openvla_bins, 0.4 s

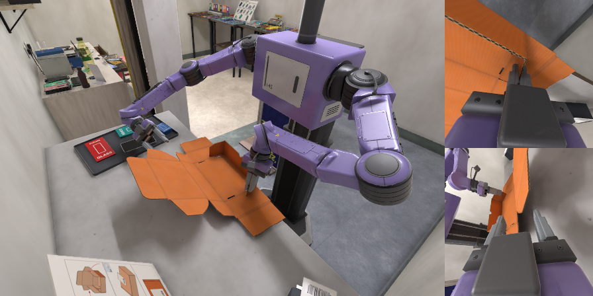R -256 -7 907, 71 64 -29, -65 76 8, 60. L 100 140 806, -18 87 45, 80 40 -45, 6. Base. Camera 1465, 0 -78 -63

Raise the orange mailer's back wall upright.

132 130 136 157 88 130 163 128 127 128 128 128 128 124 128 128 128
